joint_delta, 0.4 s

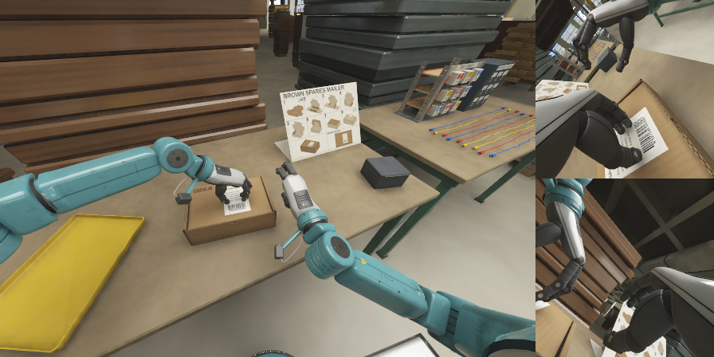R joints 15 32 -41 135 -50 -58 63, 502 -155 977, 85 -1 -53, 53 3 85, 54, tips 15 13 124, 21 81 125, 4 81 125. L joints 93 22 -91 84 97 -48 -28, 534 -20 918, 10 -3 -99, -11 99 -4, 34, tips 13 -21 125, 22 -70 126, 4 -70 125. Torso joints 265. Base. Head -15 42. Camera 165 -22 1326, 71 -19 -67, -26 -97 0

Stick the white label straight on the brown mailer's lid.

R513631613472621574573542t501476499i500521500m500525500 L501526481575460522563498t502498500i500500500m500500500 B500500500
